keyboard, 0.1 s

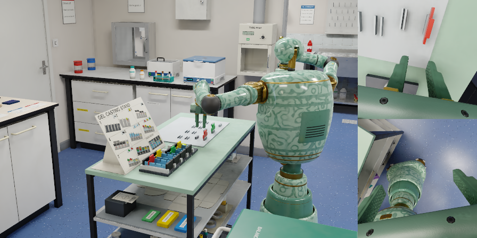R 672 505 2492, 0 100 0, 92 0 38, 110. L 120 635 2076, -1 100 -1, 91 0 -41, 30. Base. Camera 741, 0 28 96, 100 0 0

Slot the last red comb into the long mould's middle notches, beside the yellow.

L> d8 f4 w13
